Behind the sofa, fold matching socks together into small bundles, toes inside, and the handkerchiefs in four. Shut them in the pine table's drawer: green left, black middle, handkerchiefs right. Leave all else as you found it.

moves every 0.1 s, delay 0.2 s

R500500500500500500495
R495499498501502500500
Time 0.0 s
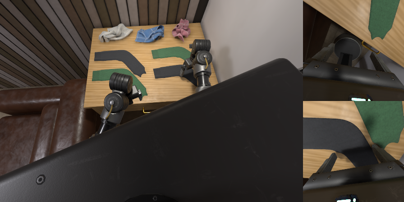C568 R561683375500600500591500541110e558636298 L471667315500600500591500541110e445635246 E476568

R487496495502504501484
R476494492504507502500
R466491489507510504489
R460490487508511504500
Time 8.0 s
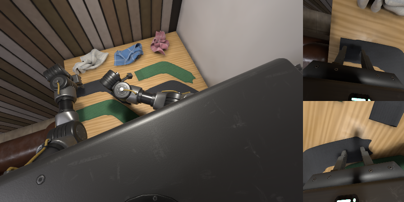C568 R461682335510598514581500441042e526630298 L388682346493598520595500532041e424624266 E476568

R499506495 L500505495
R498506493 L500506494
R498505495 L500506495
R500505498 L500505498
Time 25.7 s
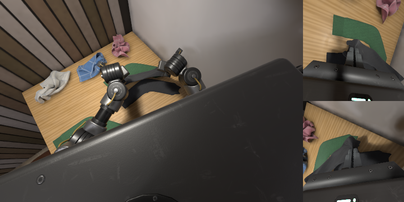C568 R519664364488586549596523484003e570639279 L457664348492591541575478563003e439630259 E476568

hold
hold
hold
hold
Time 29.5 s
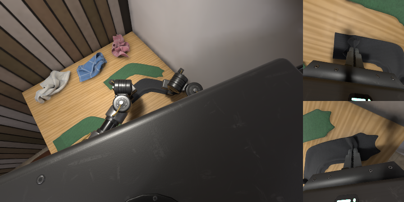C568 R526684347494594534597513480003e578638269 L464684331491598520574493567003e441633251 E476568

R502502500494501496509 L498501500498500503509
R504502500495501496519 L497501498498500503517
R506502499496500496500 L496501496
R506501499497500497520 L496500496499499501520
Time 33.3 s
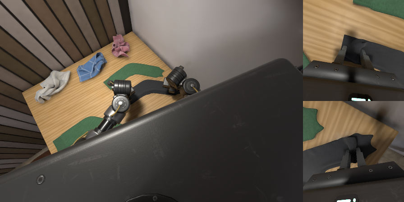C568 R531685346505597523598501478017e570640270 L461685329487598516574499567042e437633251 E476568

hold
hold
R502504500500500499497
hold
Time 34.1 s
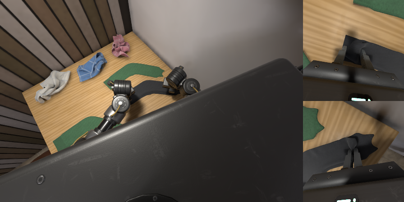C568 R531685346505597523598501478007e570640270 L461685328487598516574499567042e437633251 E476568

R501503500
hold
hold
hold
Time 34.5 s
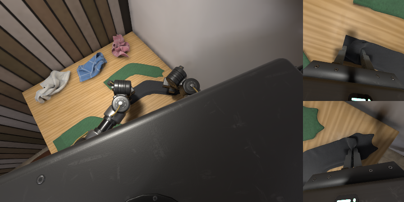C568 R531685346504597522598501478004e569640269 L461685328487598516574499567042e437633251 E476568

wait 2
R499497499502499500500 L500496501500500501500
R495489499503497502500 L500490501502500502500
R489480498505494504500 L500484500503500502500
R483473496506492505500 L499480500505501502500
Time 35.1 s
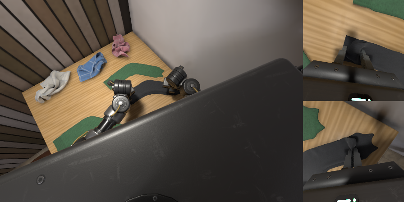C568 R530684346503597524598502480004e570640268 L461683328485598517574500567042e435633251 E476568

R479469495508491505500 L497477499506501502500
R476470495507490506500 L495477498506501502500
R475475496506489506500 L488479493505500502500
R474480496506488505500 L480482489505500502500
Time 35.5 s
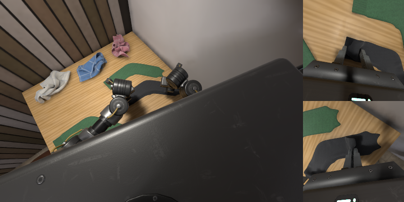C568 R522672344492594533599511492004e565640263 L460674328483595524575496566042e427632253 E476568

R475483496505489504500 L474485485505500501500
R476486495504490503500 L471488483505500501500
R476489494503490502500 L470492482504500501500
R477491495503489501500 L469495482503500501500
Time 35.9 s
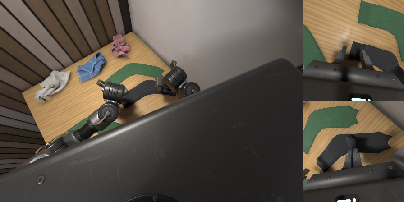C568 R512665342481591537598517508004e557640259 L450668323481593531575493566042e412630249 E476568

R477494495502490501500 L471497482502500500500
R477496496502490500500 L470498483502500500500
R475498495502490499500 L469499482502500501500
R474499495502489499500 L470499482
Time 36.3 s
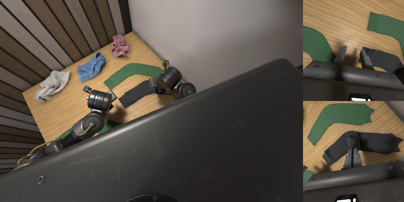C568 R503662340475590537596517523004e554640260 L438666315481592535575491566042e401629239 E476568

R472502494501488498500 L470499482501500501500
R469505493499487496500 L471500482501500501500
R467507493499487495500 L475501483
R466510493498486494500 L480501487
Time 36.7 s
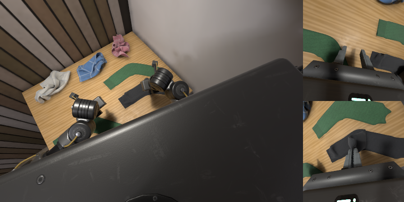C568 R492662338473590534591513538004e553641266 L426666308480591537575491565042e394629228 E476568

R469515494498487494500 L486500491
R471519494497488494500 L490500493
R474523495497489494500 L493500494
R475525495497489495500 L495500496
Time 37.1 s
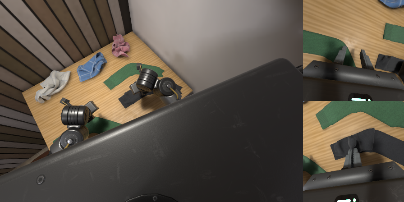C568 R479668336476593527584506554004e548640275 L419666303479591537575491565042e393629220 E476568

R478527495498490496500 L497500497
R481527496498491497500 L498500498
R487524497498494498500
R492519498498496499500
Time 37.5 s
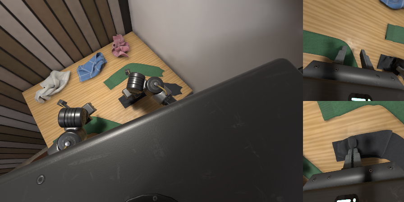C568 R469679334479595521576503565004e545638283 L418666302479591537575491565042e393629218 E476568

R496510499
hold
hold
R500500500500500499510
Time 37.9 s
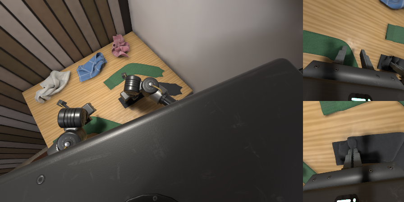C568 R467684333479596519574503567004e544638286 L418666302479591537575491565042e392629218 E476568

R500500500500500499520
hold
R500499500
R500499500
hold
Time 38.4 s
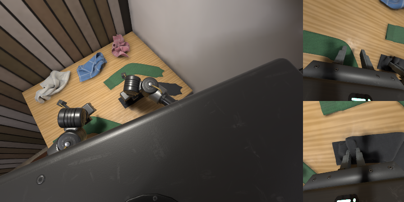C568 R467684333480596519574503567024e544638286 L418666302479591537575491565042e393629218 E476568

R500500500
R500499500
hold
hold
hold
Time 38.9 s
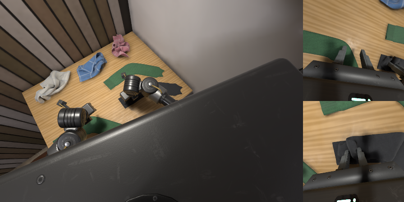C568 R467683333480596519574503567024e544638285 L418666302479591537575491565042e392629218 E476568

hold
R501490500501501501503
R503481501502502502510
R512475503503506502500
R522476506503511502503
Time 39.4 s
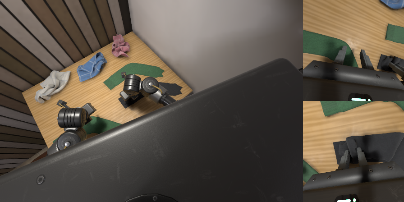C568 R468680333479596520575503566034e544638284 L418666302479591537575491565042e393629218 E476568

R534482509502516502500
R543490510501518502500
R548495511500518502500e524503483
R548497511500517502503e522502482
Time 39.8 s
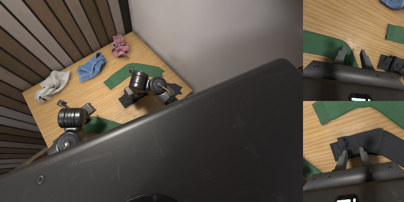C568 R480672336481594527586503550037e551640279 L418666302479591537575491565042e393629218 E476568

R547498511500518502500e522501483
R547499510501518502500e523501485
R547500510500518501500e520500485
R546501509498518501500
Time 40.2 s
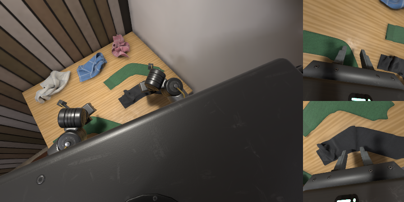C568 R499671341484594531596507528040e559641272 L418666302479591537575491565042e393629218 E476568

R544502508497518500500
R542504507496518498500
R541506507496518497500
R540508507495517496500
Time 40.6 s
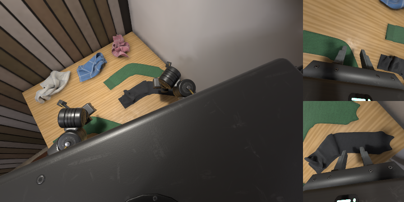C568 R517672344492595531600507503040e562640266 L418666302479591537575491565042e393629218 E476568

R537515506495515495500
R530521505495513496500
R518525503496508497500
R507523501497504499500
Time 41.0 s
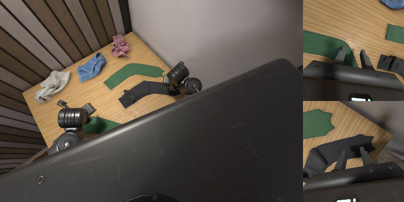C568 R532678346503597524598502481040e567640267 L418666302479591537575491565042e393629218 E476568

R501515500
hold
hold
hold
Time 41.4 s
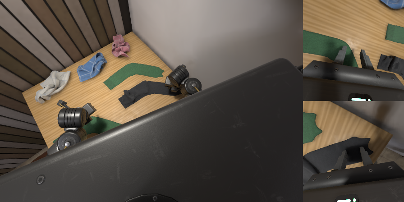C568 R534685347505597522597500477040e569640268 L418666302479591537575491565042e393629218 E476568

hold
R500502500
R500503500
R500503501
R500503501
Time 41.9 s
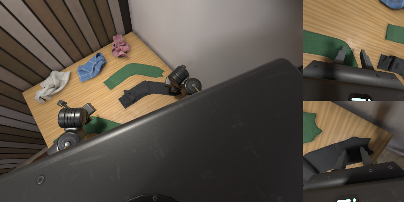C568 R534685347505597522597500477040e570640268 L418666302479591537575491565042e393629218 E476568

R500503501
R500503500
R500503500
R500503501500499500490
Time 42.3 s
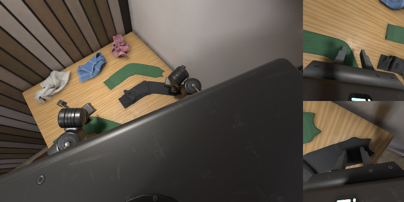C568 R534686347505597522597500477040e570640269 L418666302479591537575491565042e393629218 E476568

R500503501500499500490
R500503501500500500490
hold
R501503500500500500503
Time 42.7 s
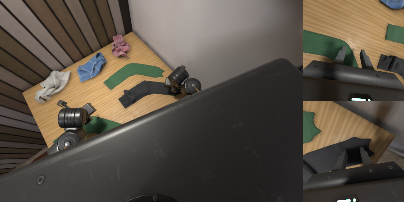C568 R534687348505597522598500478030e570640270 L418666302479591537575491565042e393629219 E476568

hold
R501503500500500500495
hold
R500503500500500500493
hold
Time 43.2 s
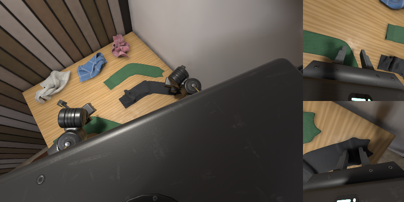C568 R534687348505597522598500478026e570640269 L418666302479591537575491565042e393629219 E476568

R501504500499500500493
hold
R500503500
hold
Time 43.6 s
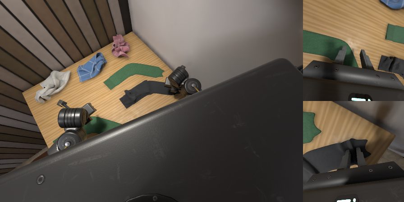C568 R534687348504597522598501478018e570640269 L418666302479591537575491565042e393629219 E476568

R501503500500500500493
hold
hold
hold
